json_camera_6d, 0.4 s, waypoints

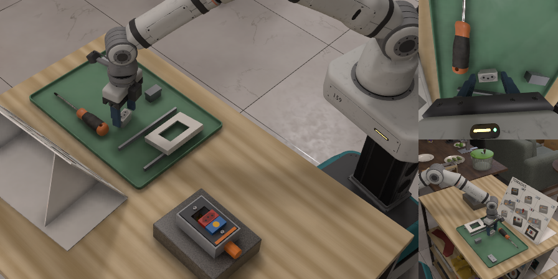R -214 -65 1757, -6 66 75, 46 -65 61, 58. Camera 1320, 6 -66 -75
{"arm": {"position": [-0.214, -0.065, 1.757], "rotation": [-0.885, -0.382, 0.267, 0.462, -0.646, 0.608], "gripper": 0.058}}

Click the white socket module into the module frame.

{"arm": {"position": [-0.214, -0.066, 1.757], "rotation": [-0.891, -0.372, 0.260, 0.450, -0.652, 0.610], "gripper": 0.018}}
